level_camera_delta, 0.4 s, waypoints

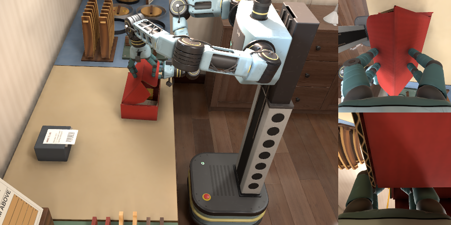R -64 865 1290, -100 1 3, -3 1 -100, 0, tips 18 -13 129, 19 0 129, -19 1 127, -19 -12 130. L -65 797 1165, 14 99 -1, -99 14 4, 61, tips 19 36 131, 19 -41 131, -19 -41 131, -19 37 131. Base. Camera 1803, 3 66 75, 100 -5 0

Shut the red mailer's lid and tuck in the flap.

R500500500500500499500t500517492i500474481m500477484r500531481 L498506499500500511494t500499500i500506500m500505500r500497500 B500500500
